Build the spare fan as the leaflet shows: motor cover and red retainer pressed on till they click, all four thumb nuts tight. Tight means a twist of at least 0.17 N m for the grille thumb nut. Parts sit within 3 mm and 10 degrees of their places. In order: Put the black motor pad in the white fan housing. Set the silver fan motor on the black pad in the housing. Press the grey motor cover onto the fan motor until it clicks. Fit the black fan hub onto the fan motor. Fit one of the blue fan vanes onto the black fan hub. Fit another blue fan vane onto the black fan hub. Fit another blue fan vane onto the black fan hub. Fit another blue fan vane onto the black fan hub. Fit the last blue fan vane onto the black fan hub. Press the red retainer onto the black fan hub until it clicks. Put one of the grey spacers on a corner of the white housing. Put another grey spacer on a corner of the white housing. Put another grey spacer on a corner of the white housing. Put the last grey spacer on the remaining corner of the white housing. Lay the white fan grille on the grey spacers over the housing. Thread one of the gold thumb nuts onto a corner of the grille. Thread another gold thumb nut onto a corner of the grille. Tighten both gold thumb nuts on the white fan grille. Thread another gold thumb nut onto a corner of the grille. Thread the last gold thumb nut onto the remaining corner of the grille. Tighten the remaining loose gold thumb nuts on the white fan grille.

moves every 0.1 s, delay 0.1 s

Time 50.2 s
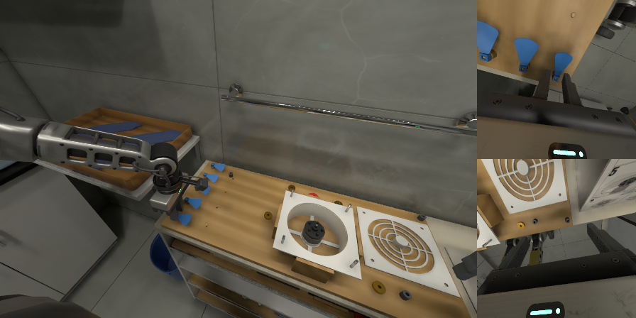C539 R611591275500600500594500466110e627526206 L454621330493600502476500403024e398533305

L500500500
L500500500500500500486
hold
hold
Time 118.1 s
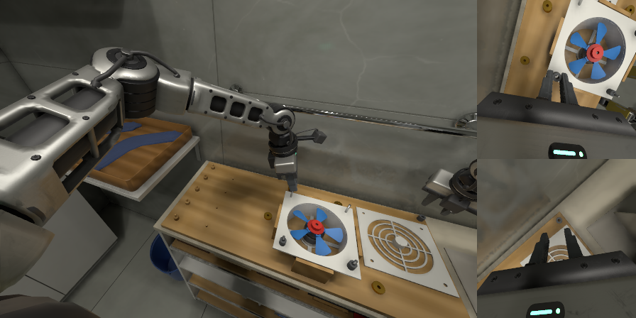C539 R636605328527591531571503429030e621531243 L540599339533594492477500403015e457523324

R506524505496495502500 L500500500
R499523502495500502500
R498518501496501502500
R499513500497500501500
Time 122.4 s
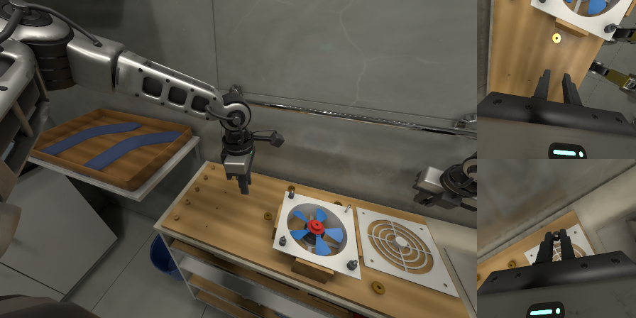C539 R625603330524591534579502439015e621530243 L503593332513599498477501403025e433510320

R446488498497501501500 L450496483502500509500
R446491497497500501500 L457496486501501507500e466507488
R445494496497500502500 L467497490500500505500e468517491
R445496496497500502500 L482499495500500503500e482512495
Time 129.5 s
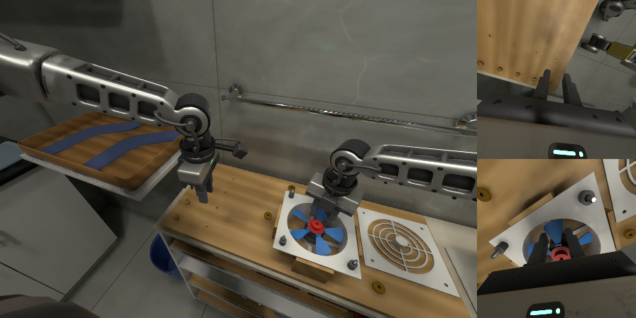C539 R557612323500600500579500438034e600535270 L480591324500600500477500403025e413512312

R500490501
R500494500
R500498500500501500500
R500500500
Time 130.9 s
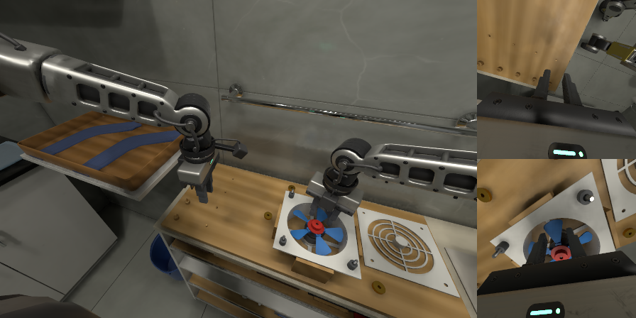C539 R557614323500600500578500438037e600535270 L480591324500600500477500403025e413512312

hold
hold
R500500500500500500497
hold
R500500500500500500496
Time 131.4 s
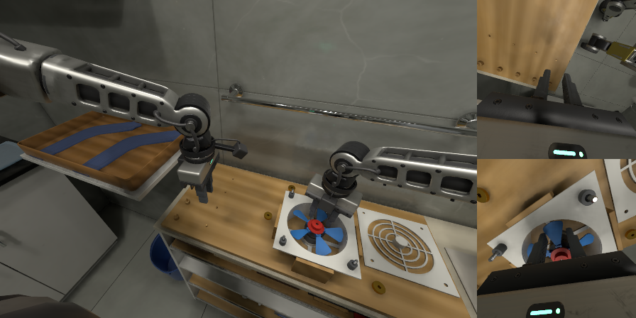C539 R557615323500600500578500438034e600536270 L480591324500600500477500403025e413512312

hold
R500499500500500500497
hold
hold
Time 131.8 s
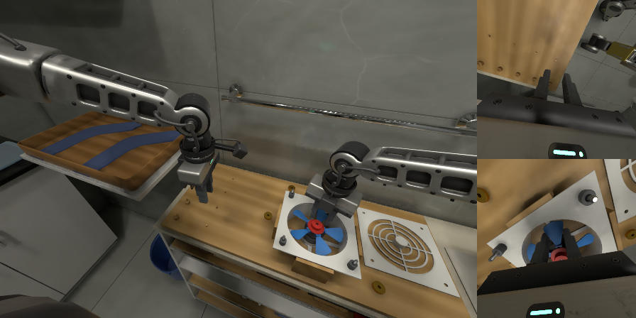C539 R557615323500600500578500438027e600536270 L480591324500600500477500403025e413512312

hold
hold
hold
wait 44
R500500500500500500507
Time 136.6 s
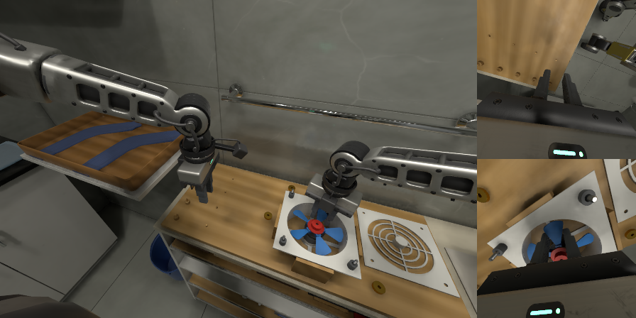C539 R557614323500600500578500438027e600536270 L480591324500600500477500403025e413512312

hold
hold
hold
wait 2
R500493500
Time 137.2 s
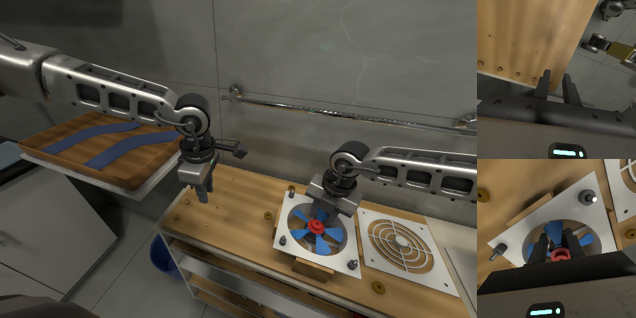C539 R557614323500600500578500438034e600536270 L480591324500600500477500403025e413512312

R500485500500500500503
R500485501
R500490501
R500495501
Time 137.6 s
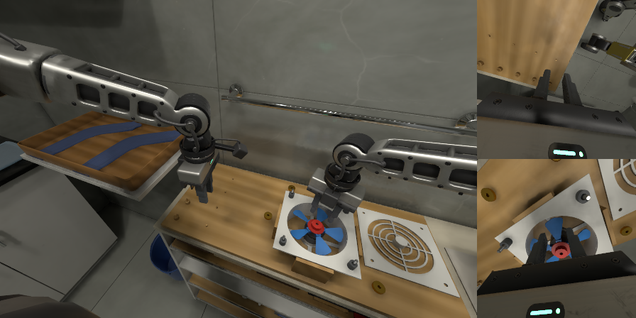C539 R557609323500600500578501438037e601533269 L480591324500600500477500403025e413512312

hold
hold
R500501499
R500503499
R500507499
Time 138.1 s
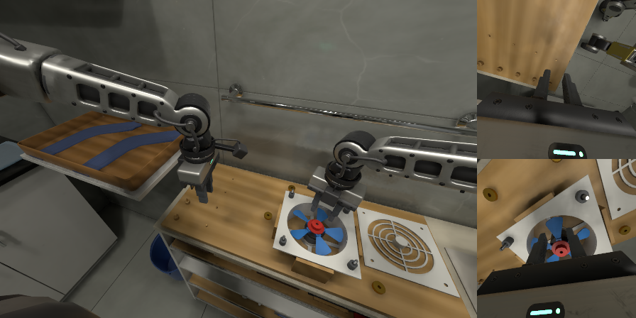C539 R557609323500600500578500438037e601533269 L480591324500600500477500403025e413512312

R500511500
R500512500
R500512500
R500507500
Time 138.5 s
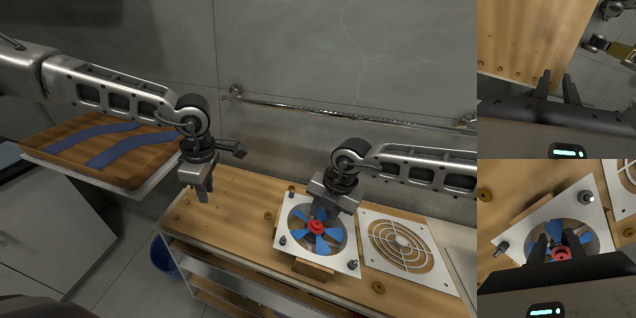C539 R557613323500600500578500438037e601535270 L480591324500600500477500403025e413512312

R500502500
hold
R500500500500500500496
hold
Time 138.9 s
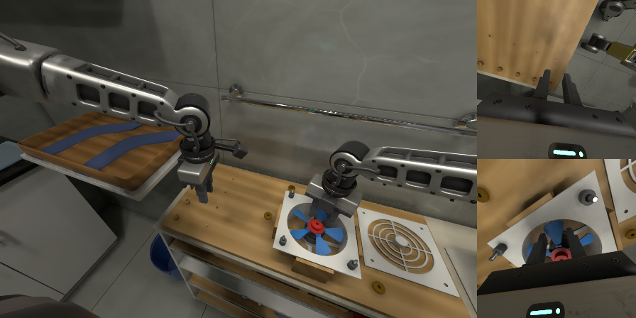C539 R557615323500600500578500438037e600536270 L480591324500600500477500403025e413512312

R500500500500500500497
hold
R500500500500500500497
hold
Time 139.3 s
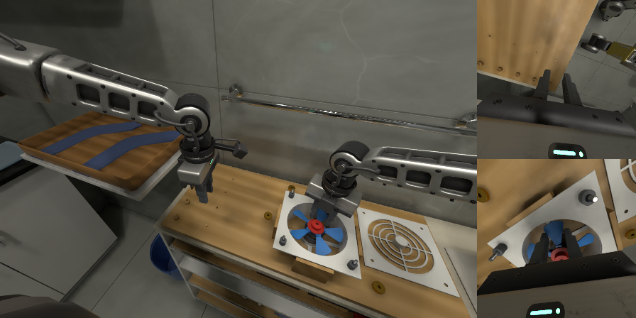C539 R557615323500600500578500438027e600536270 L480591324500600500477500403025e413512312

R501500500500500500507
hold
R500500500
hold
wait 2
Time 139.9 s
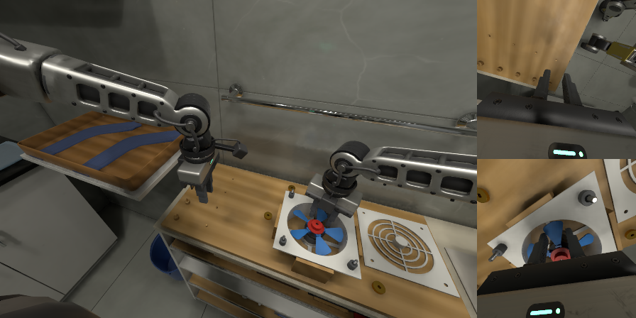C539 R557615323500600500578500438034e600536270 L480591324500600500477500403025e413512312

R502500499
R503500498
R503500498
R502500498e501496499
hold
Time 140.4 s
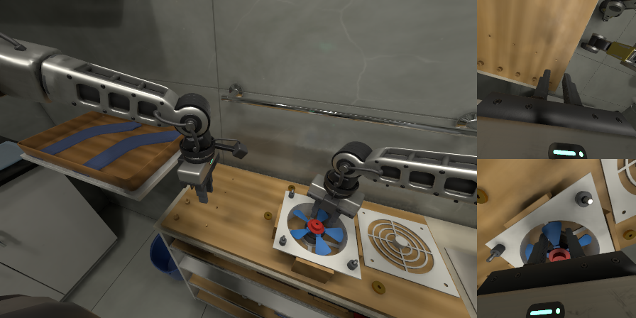C539 R558615322500600500578500438034e601536269 L480591324500600500477500403025e413512312

hold
hold
hold
R500499500500500500508
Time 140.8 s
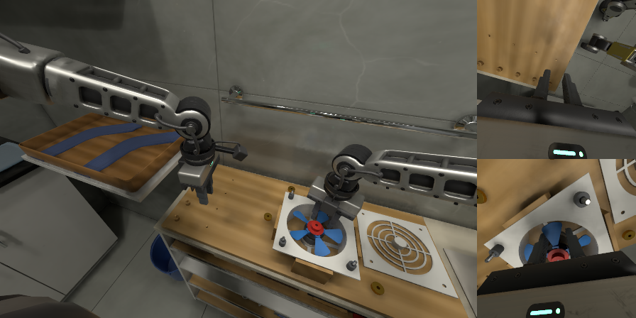C539 R559616322500600500578500438034e601536269 L480593324500600500477500403025e414512312

hold
hold
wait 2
R500496500
R500491500
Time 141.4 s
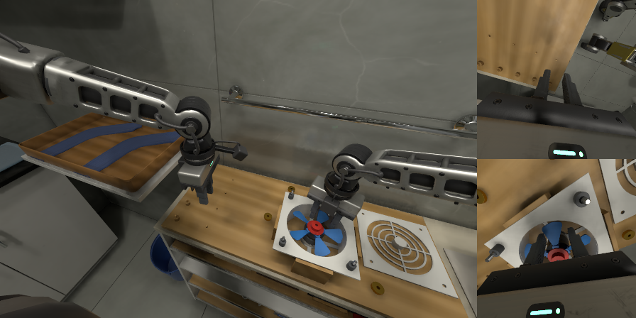C539 R559616322500600500578500438042e601536269 L480592324500600500477500403025e414512312

R500485500
R503483499
R517485494
R534489488
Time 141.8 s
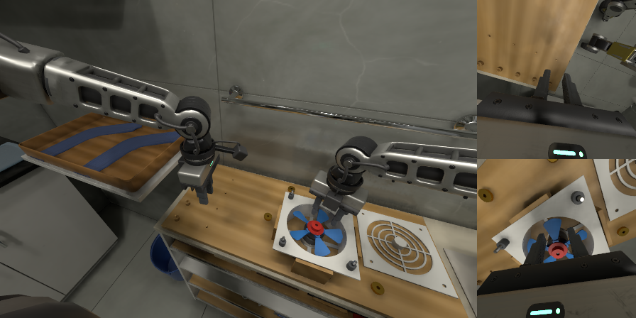C539 R559610322500600500578500438042e602533268 L480592324500600500477500403025e414512312

R546492484
R552495483
R554501487
R555509491
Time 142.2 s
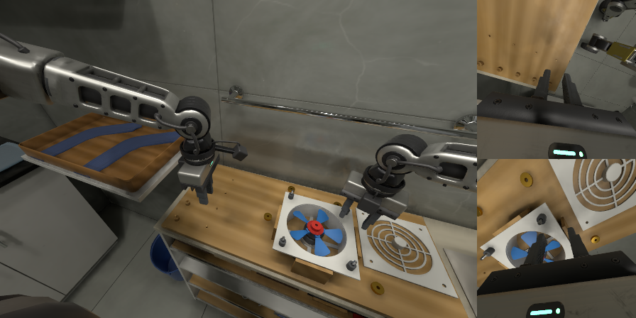C539 R577606316499600501578501438042e613531256 L480592324500600500477500403025e413512312

R554516493e512504479
R552519494
R546520494
R537519494
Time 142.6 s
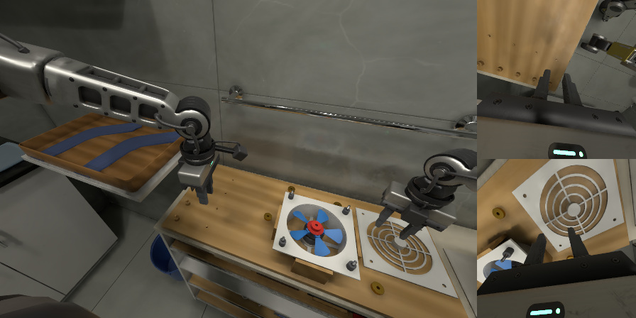C539 R601612313499600500578501438042e619533247 L480592324500600500477500403025e413512312

R521515497500500499500
R506510499
R500505500
hold
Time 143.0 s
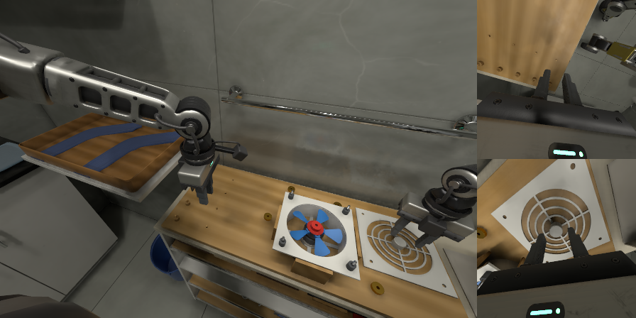C539 R611619311500600500578500438042e620537245 L480592324500600500477500403025e413512312

hold
hold
R499506501
R498513501
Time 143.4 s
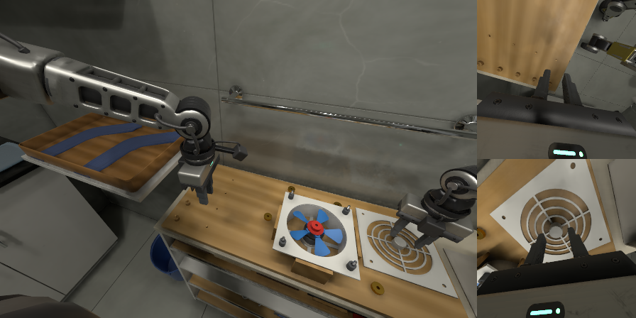C539 R611619311500600500578500438042e620537245 L480592324500600500477500403025e414512312

R499516500
R500514500
R500508500
hold
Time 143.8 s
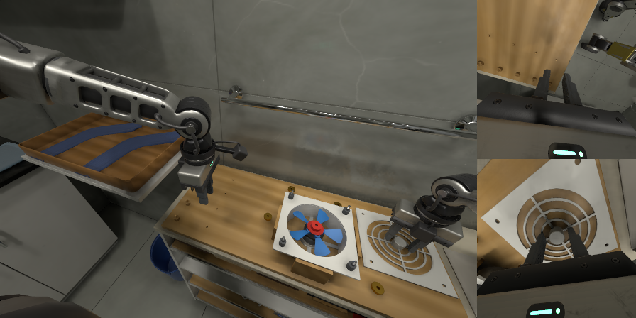C539 R611626311500600500578500438042e619540246 L480592324500600500477500403025e414512312

hold
R500500500500500500474
hold
hold
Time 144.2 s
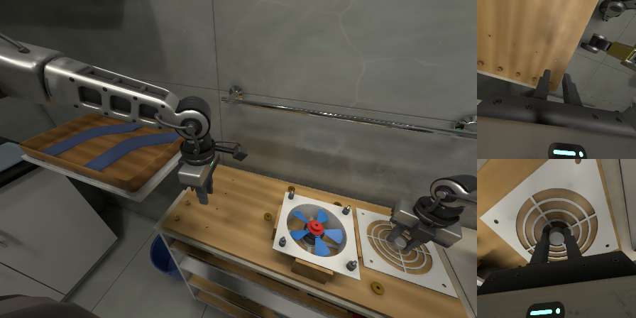C539 R611626311500600500578500438027e619540246 L480592324500600500477500403025e414512312

hold
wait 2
R500496500
R500490500
R499477500
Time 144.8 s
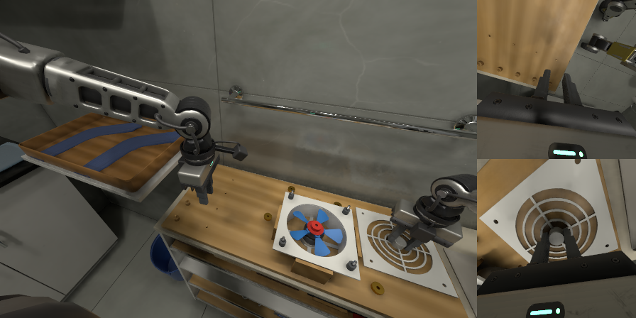C539 R611625311500600500578500438027e619540246 L480592324500600500477500403025e413512312

R496464501
R489455502
R481453501
R469458502e498480503
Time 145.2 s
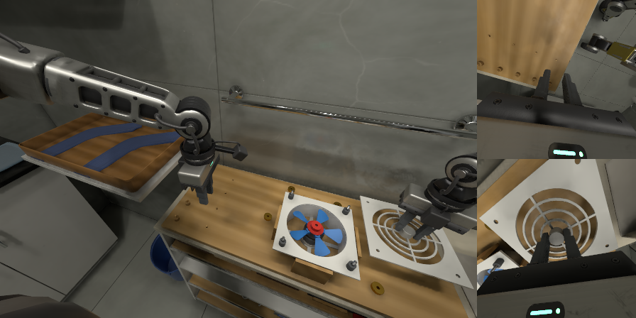C539 R607609311500600500578500438027e621534244 L480592324500600500477500403025e413512312

R459467503e494481510
R451478504
R447487505
R446494505
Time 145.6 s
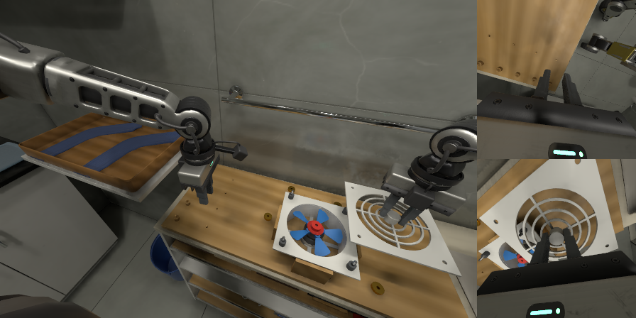C539 R589596313500600500578500438027e619526247 L480592324500600500477500403025e414512312

R445500504
R445503503
R446504504e477499528
R453506503e477498525
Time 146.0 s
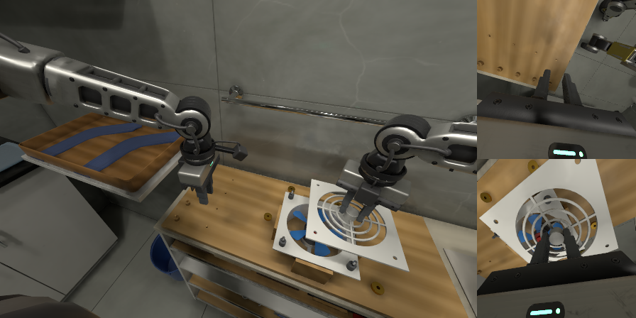C539 R565596314500600500578500438027e611526259 L480592324500600500477500403025e414512312

R462507502
R478507501
R493506501
R500505500
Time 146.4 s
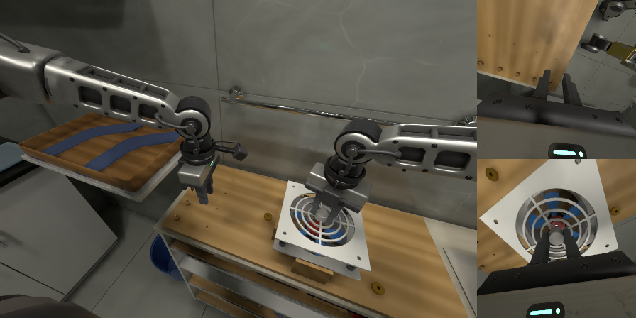C539 R551599315500600500578500438027e602526268 L480592324500600500477500403025e414512312

hold
hold
hold
R501500500
R501501500500499500500
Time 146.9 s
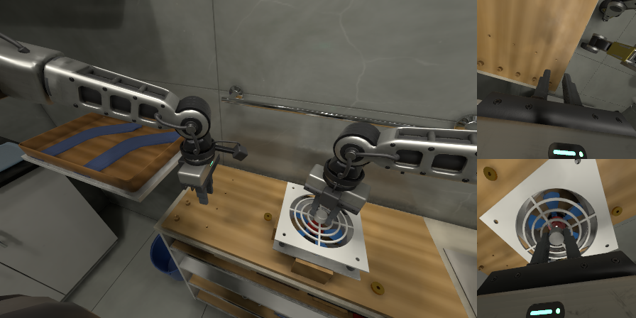C539 R551600315500600500578500438027e602527268 L480592324500600500477500403025e414512312

R500503500
R500505500
R500506500
R500505500
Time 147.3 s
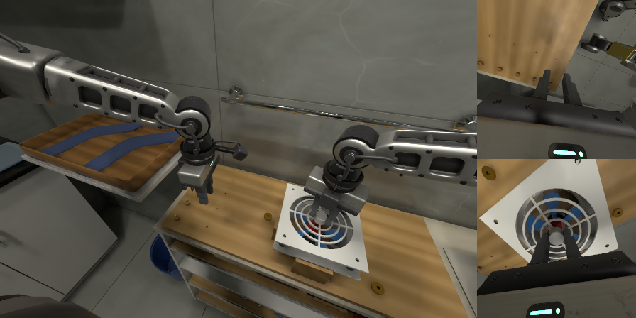C539 R551602315500600500579500438027e602527268 L480592324500600500477500403025e413512312

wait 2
R500500500
hold
R500501500
R500506499
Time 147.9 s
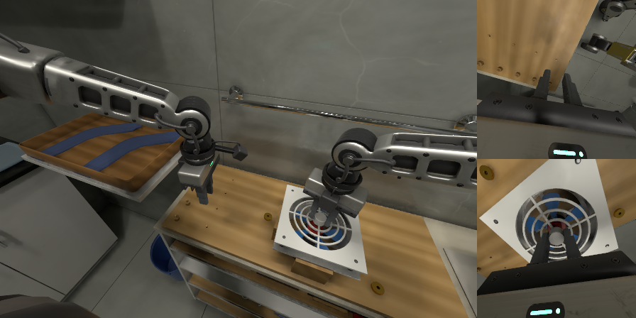C539 R551603315500600500579500438027e602528268 L480592324500600500477500403025e413512312

R500511499500501500510
R500509500500501500509
hold
hold
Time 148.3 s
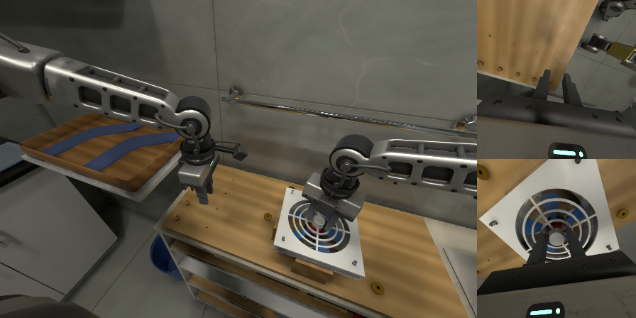C539 R551606315500600500578500438036e602530268 L480592324500600500477500403025e413512312

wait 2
R500497500 L512506503500500500513
R500493500 L524514505500501500500
R500489500 L535521507500503500500
R503487502 L542525509500503500500
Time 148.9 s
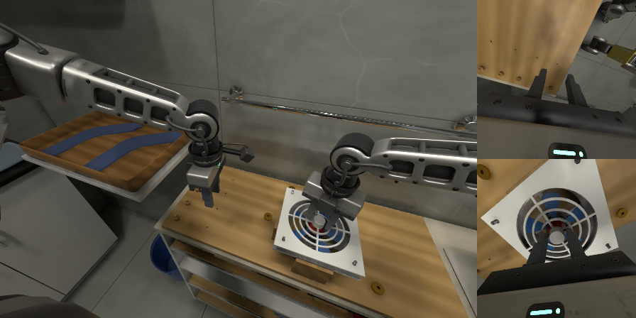C539 R551605315500600500578500438036e602529268 L485595325500600500476500403038e419513316

R515486512503501499500 L546526508500503500500
R528488524506502497500 L547525507501504499500
R536491533508503495500 L547525507501504499500
R540495538510504494500 L546525508500503500500
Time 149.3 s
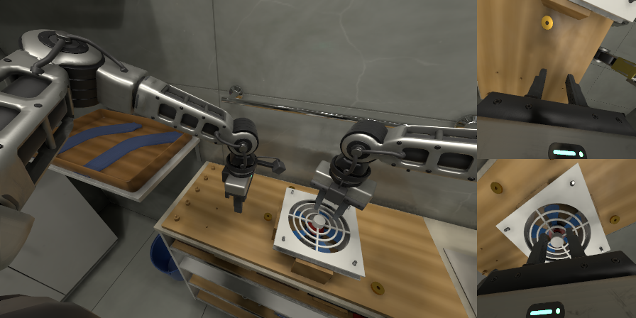C539 R557599320502600504577501437036e604527266 L504606329500600500471500404038e440519323

R541506539511504493500 L540524507500502500500
R540518537511504493500 L532521505501502499500
R535524531509503494500 L518516504
R529527524506502496500 L506511502e509504499
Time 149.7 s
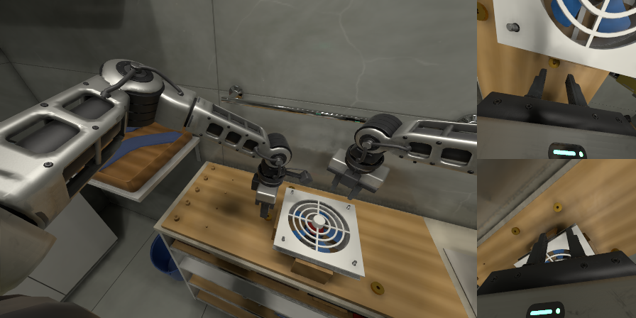C539 R575601337512597519574504432036e604529267 L522617331499600500467500406038e458528324

R516528514501501499500
R504528504496501501500
R499524500493501502500
R499518500494501502500
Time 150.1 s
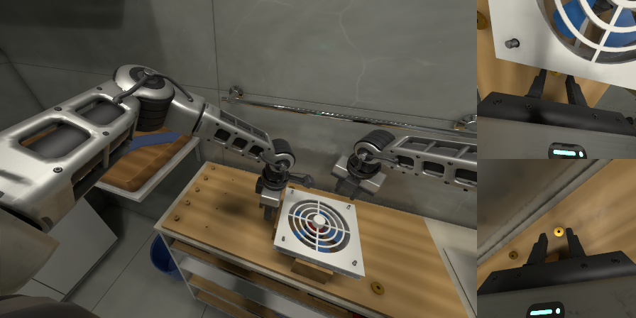C539 R583613344515597520572504431036e601536269 L523619332500600500467500406038e461529324

R500512500496500502500
R500508499497500502500
R499504500
hold
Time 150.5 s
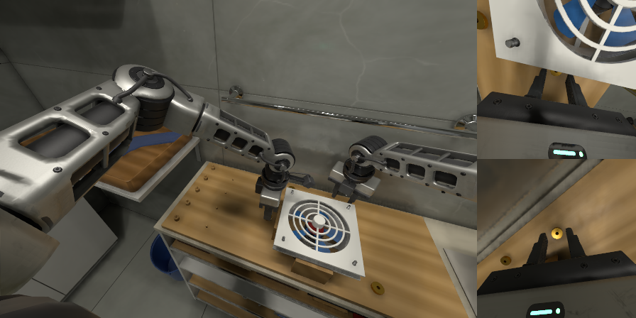C539 R583619343512598513571500430036e597541272 L523619332500600500467500406038e461529324

hold
L500501500
R500501500 L500502500
R501508500 L500508500
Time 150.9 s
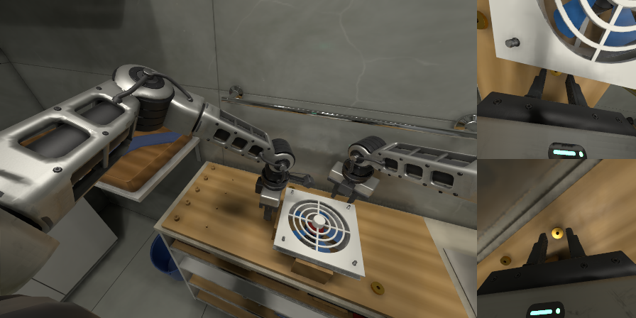C539 R583619344512599513571500430036e597541272 L523619332500600500467500406038e461529324

R501515501 L501514501
R500517501 L501516501
R500514501 L500514500
R500508500 L500508500
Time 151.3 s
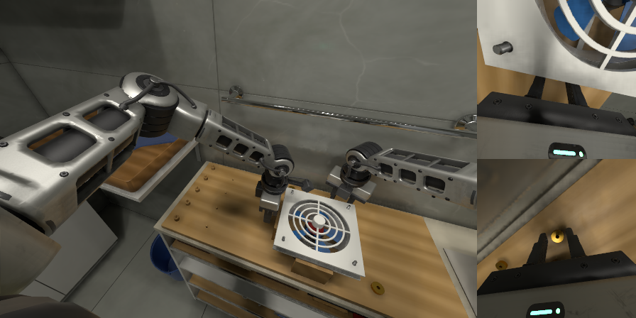C539 R583624344512599513571500430036e595544272 L524624332500600500467500406038e462532324

L500503500
hold
R500500500500500500483 L500500500500500500482
hold
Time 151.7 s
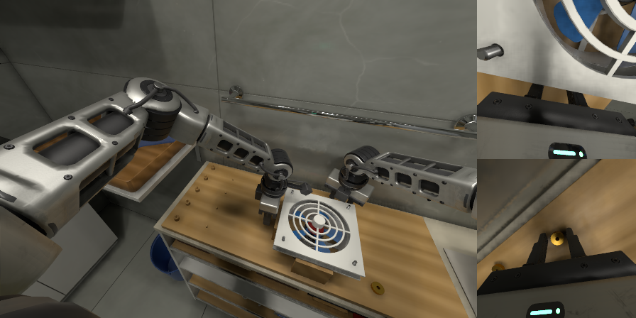C539 R583626344512599513571500430036e595545273 L524627332500600500467500406038e462534324

hold
hold
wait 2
R500495500 L500496500
R500489500 L499491499500501500500
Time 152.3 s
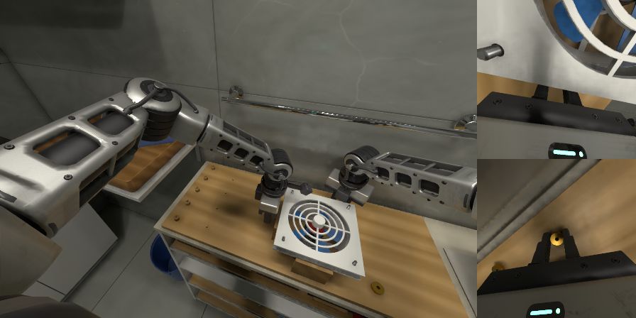C539 R583626344512599512571500430024e595545273 L523627332500600500467500406024e462534324

R500484501 L496482495500503500500
R500481500e503486501 L493474490499506500500
R500478500503500498500 L492465484500509500500
R500477500507499497500 L494461478500512500500
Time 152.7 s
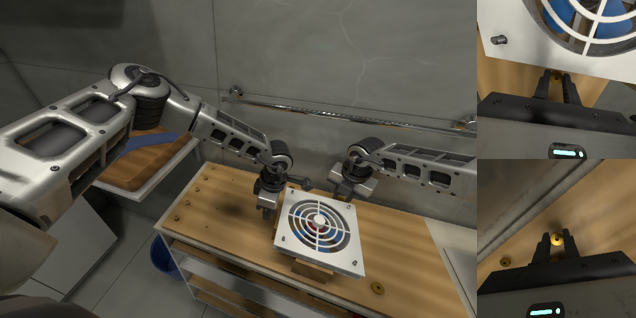C539 R583619344512598513571501430024e596541272 L521617329500600500461500408024e459529324

R500475499508499497500 L501460473500515501500
R500473498508497497500 L507463471499515501500
R496472492503483499500 L513471467499514500500
R491473483497468501500 L515480464499513500500
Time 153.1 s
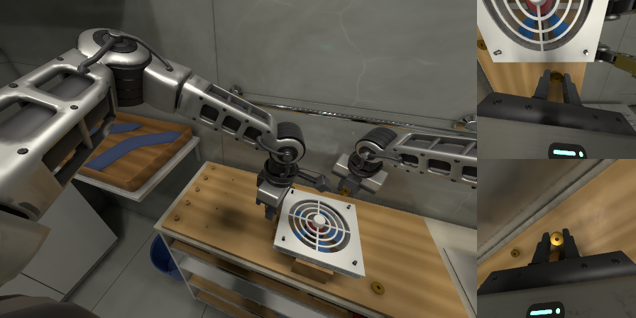C539 R582607343515596525576505435024e602533268 L523601317500600500442500418024e456518323

R489475477493457501500 L512493466500511500500
R488479473492453500500 L508504472500507500500
R487490473493457498500 L504509484500503500500
R489501476495466498500 L501509495
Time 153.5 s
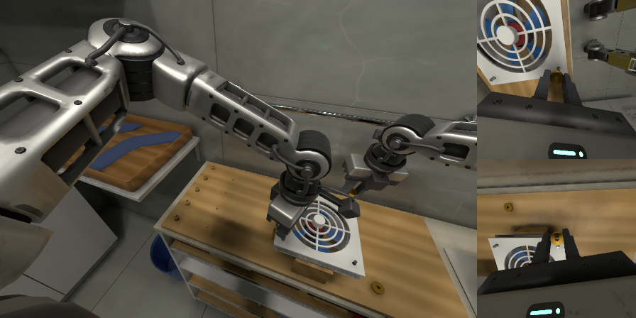C539 R578597333500598521600502492024e610527260 L527599304500600500431500427024e463515321

R494508485497480499500
R498509495
hold
hold
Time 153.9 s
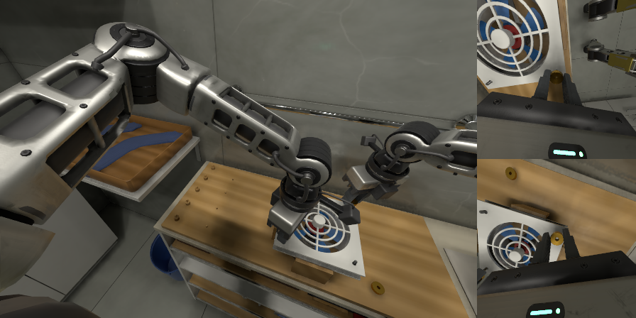C539 R575600328497598517599500517024e612528257 L527600303500600500431500427024e464516321

R500500500
hold
L500501500
R500501500
R500502499 L499502500
R500505499 L499505500
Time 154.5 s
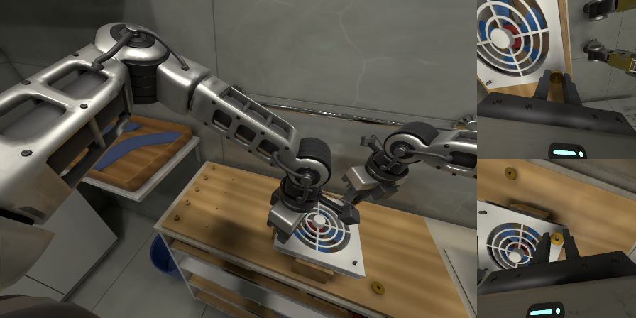C539 R575600328497598517599500517024e612528258 L527601303500600500431500427024e464516321

R500507499 L499508500
R500508500 L500509500
R500508500 L500508500
hold
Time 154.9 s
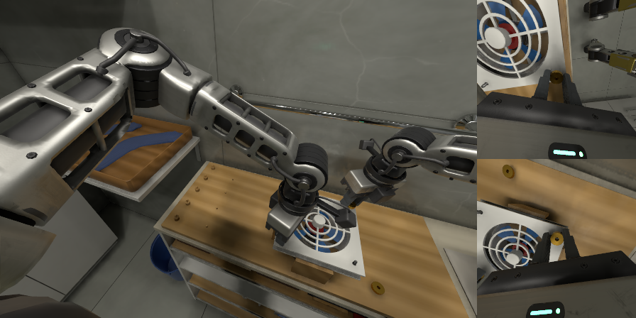C539 R575603327497598517599500517024e612530258 L527604303500600500431500427024e464518322

L500502500
hold
hold
R500502500500500500510 L500502500500524500500e501500500
R500502500498500500508 L500502500500549500500
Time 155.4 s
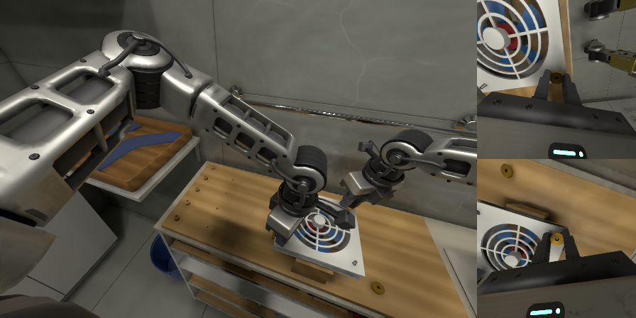C539 R575604327497598517599500517024e612530258 L527604304500600500428500430024e464518322

R501501498490500498500 L500502500500558500500
R501499497483500497485 L500502500500558500500
R500498498488500498500 L500502500500558500500
R500498499496501499500 L500502500500558500500
